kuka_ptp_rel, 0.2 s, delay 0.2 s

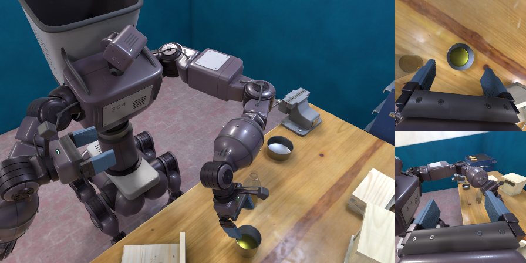R joints 49 55 23 128 -54 67 -23, 510 -224 419, 9 99 -8, 99 -8 6, 94. L joints 106 39 -76 90 -121 89 96, 757 22 139, 45 18 -88, 36 -93 -1, 94. Torso joints 140. Camera 1006 -371 895, -55 49 -68, 67 74 0

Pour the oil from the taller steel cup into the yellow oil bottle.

L: PTP_REL {A1 -1.05, A2 -0.94, A3 -0.88, A4 -2.58, A5 -1.55, A6 -1.62, A7 -0.53}
